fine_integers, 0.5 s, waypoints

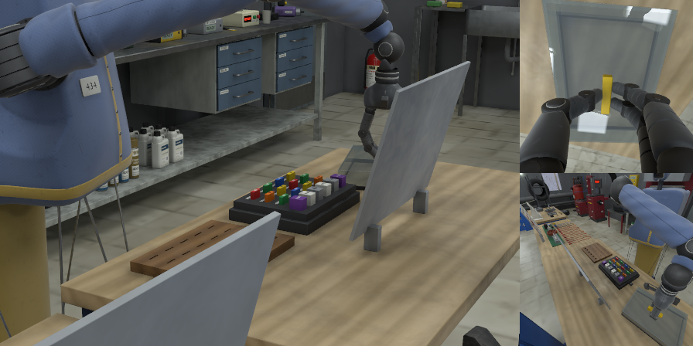R 778 346 74, -1 0 -100, -100 -1 1, 10, tips 0 -16 176, 15 16 178, -15 16 178. Base. Camera 1025 -1823 624, -25 93 -27, 97 26 1
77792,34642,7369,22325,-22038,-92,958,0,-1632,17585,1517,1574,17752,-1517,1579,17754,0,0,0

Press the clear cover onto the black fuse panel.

77189,33563,14380,22332,-22045,-81,0,0,1011,16188,1517,-625,16831,-1517,-620,16833,-1,-3,-3
